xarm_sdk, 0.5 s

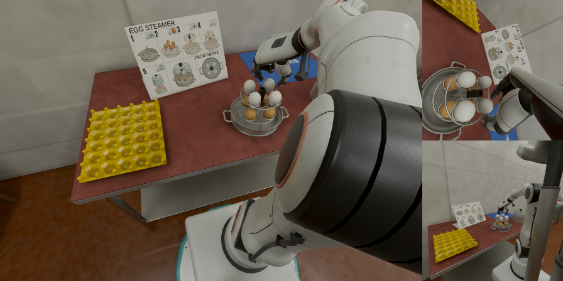R 513 -235 169, 24 -37 -90, 77 64 -5, 33, tips 21 29 177, 22 104 178, 9 62 104, -14 56 89, -31 56 82. Base. Camera 12 136 566, 58 -16 -80, -27 -96 0
arm.set_servo_cartesian([512.7, -234.6, 168.6, -176.6, 25.9, 131.1])
arm.set_gripper_position(204)
arm.move_thumb(21.0, 28.8, 176.6)
arm.move_index(21.6, 103.9, 178.4)
arm.move_middle(9.2, 61.7, 103.7)
arm.move_ring(-13.6, 55.6, 89.0)
arm.move_little(-30.7, 55.6, 81.9)
base.move(0.0, 0.0, 0.0)

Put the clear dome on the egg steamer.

arm.set_servo_cartesian([512.4, -313.5, 211.9, -177.4, 26.8, 121.2])
arm.move_thumb(20.8, 28.0, 176.6)
arm.move_index(21.5, 103.8, 178.4)
arm.move_middle(9.2, 61.9, 105.3)
arm.move_ring(-14.5, 56.2, 93.1)
arm.move_little(-29.5, 55.4, 85.0)
